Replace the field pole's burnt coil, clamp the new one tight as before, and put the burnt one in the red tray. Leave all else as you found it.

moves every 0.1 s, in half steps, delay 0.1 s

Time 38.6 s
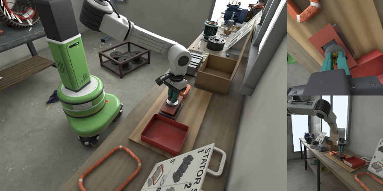C541 R534634401500600500568500427016e457537407

R499500502500464500500
hold
R500498500500498500500
R500498500500504500500
R500498500500524500500e500498500
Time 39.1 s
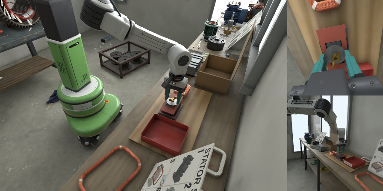C541 R534634402500600500588500452048e458536407

R500500500500548500500
R500500500500578500500
R500500500500602500500e496512500
R498500499500612500500
R500498500500612500500e491512501
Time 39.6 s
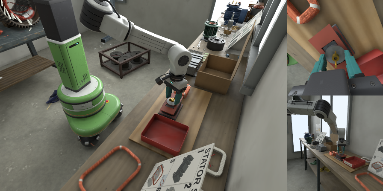C541 R534634402500600500550500413048e457538408

R500498500500612500500
R499500502500614500500e493516502
R499500502500614500500
R500500500500614500500
R500500500500614500500e492522503
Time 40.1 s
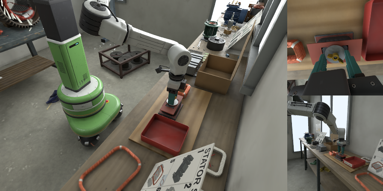C541 R534634402500600500450500413048e455543408

R500500500500614500460
R500498500500612500460e494520504
R498500499500612500460
R500500500500614500500e492522505
R500500500500606500460
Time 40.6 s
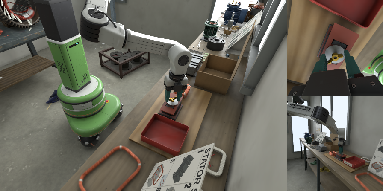C541 R534634402500600500400500499041e453549409

R498500499500566500500
R496500499500526500500
hold
R498500499500496500500
R498500499500476500500e503490497
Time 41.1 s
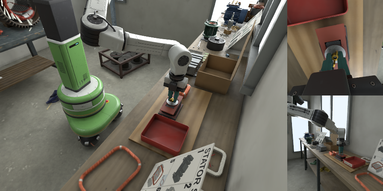C541 R534634402500600500413500549016e452553410

R498500499500452500500
R498500499500424500500e504478495
R498500499500404500500
R498500499500396500500e508476495
R500500500498396499500
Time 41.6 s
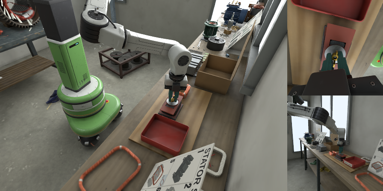C541 R534634402500600500400500500016e453549409

R500500500498396499500e506476496
R500500500500394500500
R500500500500394500500
R500500500500396500500e510482497
R500500500500398500500
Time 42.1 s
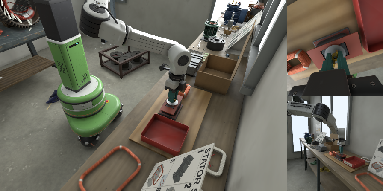C541 R534634402500600500443500418016e454544408

R502500501500396500500e510476497
R502500501500396500500
R502500501500396500500
R501500503500396500500e504486500
R501500503500396500500
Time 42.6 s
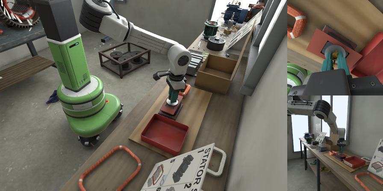C541 R534634401500600500534500406016e456539407

R501500503500396500500e509484499
R501500503500396500500
R500500504500396500500e506488500
R500498504500404500500
R500496504500438500500
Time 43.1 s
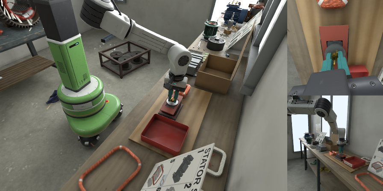C541 R534633401500600500596500473016e458535407

R499492504
hold
hold
hold
R500486504
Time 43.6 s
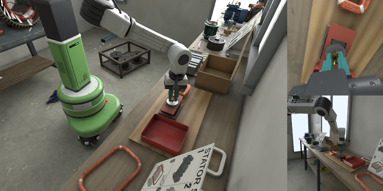C541 R534633401500600500600500500016e458534407

R498474510500502500500e496480499
R492472544500514500500e490476498
R483480577500528500500e484480498
R479490599500534500500e485490499
R478504601502534501500
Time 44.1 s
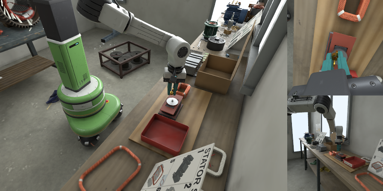C541 R533628410500600499600500490016e456530407

R485532584502534501500
R489568562502534501500
R494592538500534500500
R497596518500532500500
R498570506501520498500
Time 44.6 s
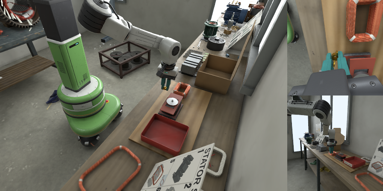C541 R528640429500600500592500460016e456541408

R497538501
R498514499
R500504500
hold
hold
R500500500500500500510
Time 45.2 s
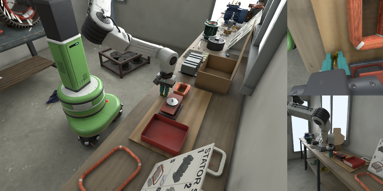C541 R528650430500600500588500452016e456550409

hold
hold
hold
hold
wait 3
R500486500
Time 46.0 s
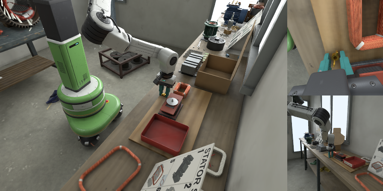C541 R528650430500600500588500452026e456550409

R500464500e500470494
R501440496500500500540
R503418493500500500540
R505414476500500500540
R507426453500500500540
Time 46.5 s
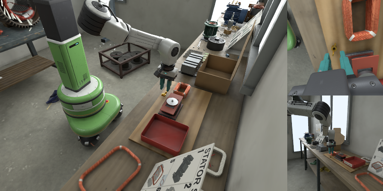C541 R528639429500600500588500452026e454542408

R513452432500500500540
R518478415499500502537
R519498407e517492500
R518512408e521504502
R514512430e515510501
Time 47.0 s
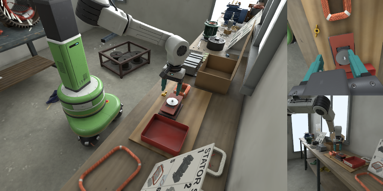C541 R533628408500600500588500452068e455533407

R507506466e508506501
Re500502500
hold
hold
hold
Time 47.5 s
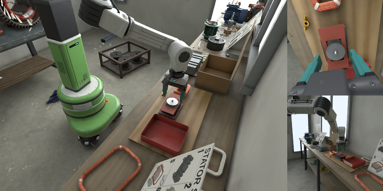C541 R534630402500600500588500452074e457534407

R500500500
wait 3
R500514500
R500530500500500500460
R500536500500500500460
R499530502500500500460
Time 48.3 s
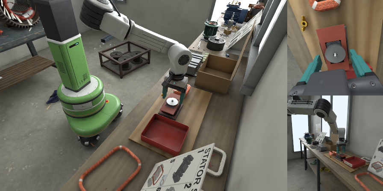C541 R534634401500600500588500452074e457537407

R499518502
R500506500501500498460
R500500500501500498460
R500500500500500500490
R500500500500500500490
